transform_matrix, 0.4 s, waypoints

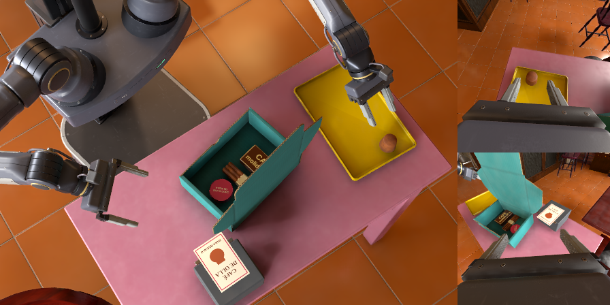R 477 -273 242, 67 47 -57, 57 -82 0, 110. L 732 323 127, 69 -11 -72, -15 -99 1, 56. Base. Camera 960 -419 1813, -24 22 -94, 72 69 -2
right matrix: 0.471 0.574 0.671 0.477 0.328 -0.819 0.470 -0.273 0.819 -0.002 -0.574 0.242; gripper: 0.110
left matrix: 0.708 -0.154 0.689 0.732 -0.104 -0.988 -0.114 0.323 0.699 0.009 -0.715 0.127; gripper: 0.056
base: 0.000 0.000 0.000

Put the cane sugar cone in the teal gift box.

right matrix: 0.471 0.574 0.670 0.477 0.328 -0.819 0.471 -0.273 0.819 -0.002 -0.573 0.242
left matrix: 0.696 -0.186 0.693 0.768 -0.129 -0.983 -0.133 0.322 0.706 0.003 -0.708 0.097
